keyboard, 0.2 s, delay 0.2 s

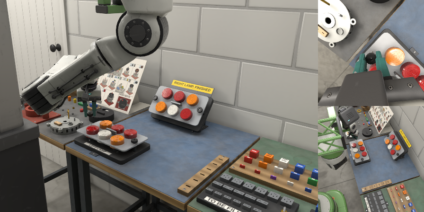R -286 497 1252, -5 98 20, 97 0 25, 24. Base. Camera 613, 1 35 94, 100 -2 0

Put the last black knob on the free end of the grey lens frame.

> a1 f14 x24
